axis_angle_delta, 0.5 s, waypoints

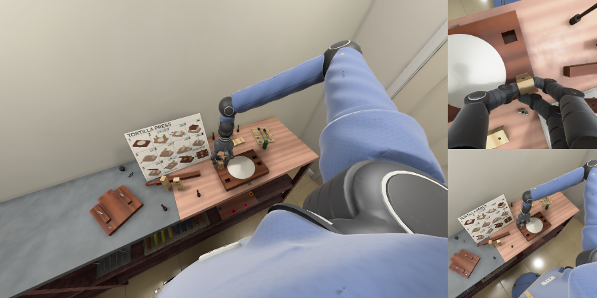R 598 -301 967, -3 13 -99, 44 89 11, 7, tips 0 -16 175, 15 27 179, -15 1 170. Base. Head -30 49. Camera 124 -47 1700, 57 -32 -76, -50 -87 0

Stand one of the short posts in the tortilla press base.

position: 0.0 0.0 -1.4; gripper: 0.0; thumb: 0.0 1.9 -0.9; index: 0.0 -3.6 -1.6; middle: 0.0 -0.2 -0.1
base: 0.0 0.0 0.0
